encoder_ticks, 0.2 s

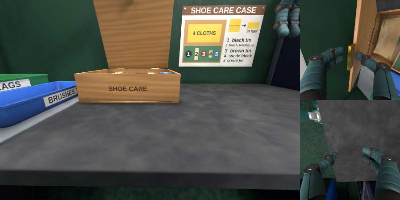R joints 137 96 -83 117 114 -98 53, 431 -293 190, 0 0 -100, 100 -2 0, 59, tips 0 -39 145, 12 38 147, -12 38 147. L joints 141 44 -67 65 -115 83 -129, 736 65 380, 77 0 -64, -64 -1 -77, 30, tips 0 23 144, 12 -24 146, -12 -23 145. Torso joints 328. Base. Head 0 17. Camera 182 0 124, 96 0 -29, 0 -100 0
3612,3137,1104,3378,3350,928,2655,59,0,-39,145,12,38,147,-12,38,147,3652,2550,1281,2790,735,2997,584,30,0,23,144,12,-24,146,-12,-23,145,328,0,0,2048,2048,2243

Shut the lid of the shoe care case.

3612,3137,1104,3378,3350,928,2656,60,0,-39,145,12,38,147,-12,38,147,3646,2576,1283,2861,736,3018,623,24,0,20,144,12,-21,146,-12,-21,145,328,0,0,2048,2050,2242
